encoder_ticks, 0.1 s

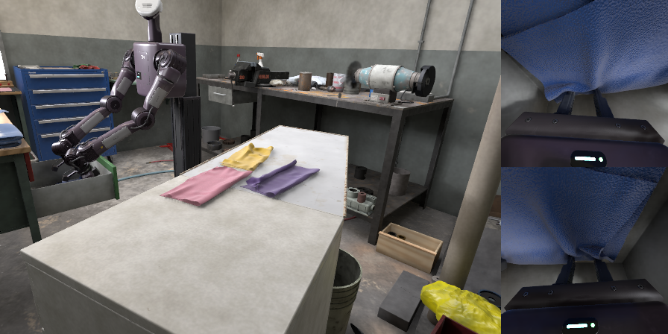R joints 33 -8 -5 28 -29 -90 32, 440 -86 502, -48 -1 -88, 11 -99 -5, 36. L joints 26 -8 -4 38 -22 -94 17, 430 98 502, -48 0 -88, -20 -97 12, 36. Torso joints 606. Base. Camera 822 1633 1160, -63 -70 -34, -75 66 4
2423,1952,1989,2367,1722,1025,2409,36,2349,1955,2007,2485,1798,980,2245,36,606,0,0,2048

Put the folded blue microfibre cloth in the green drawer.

2427,1952,1989,2363,1725,1026,2407,36,2353,1956,2007,2479,1799,983,2243,36,606,0,0,2048
